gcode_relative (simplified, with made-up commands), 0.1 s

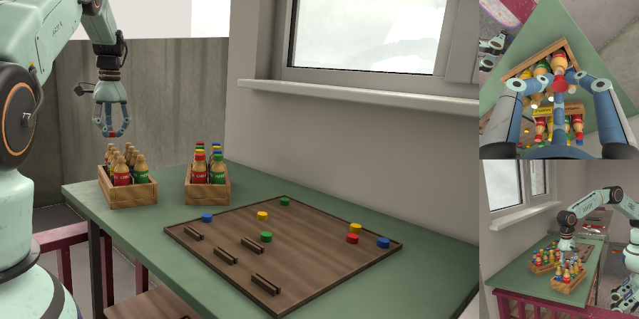R 402 502 167, 0 0 -100, 98 21 0, 20, tips 0 -17 146, 16 9 146, -16 9 146. Base. Camera -105 -475 382, 71 65 -26, 68 -73 6

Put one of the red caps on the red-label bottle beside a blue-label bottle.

G91 G1 X-0.3 Y0.2 Z-1.2 A0.0 B0.0 C0.0 S4.8
